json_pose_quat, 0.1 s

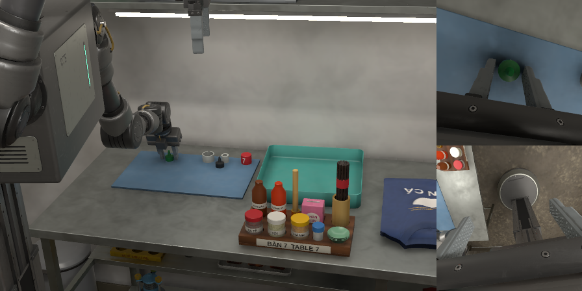R 385 33 657, 0 0 -100, 0 -100 0, 110. L 157 804 26, 6 37 -93, 99 -14 0, 40. Base. Camera 531 -1203 1004, -9 90 -42, 100 8 -5
{"right": {"position": [0.385, 0.033, 0.657], "rotation": [0.000, 1.000, 0.000, 0.000], "gripper": 0.110}, "left": {"position": [0.157, 0.804, 0.026], "rotation": [0.125, -0.739, -0.645, -0.146], "gripper": 0.040}, "base": [0.000, 0.000, 0.000]}

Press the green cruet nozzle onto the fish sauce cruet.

{"left": {"position": [0.157, 0.803, 0.026], "rotation": [0.123, -0.740, -0.646, -0.145]}}
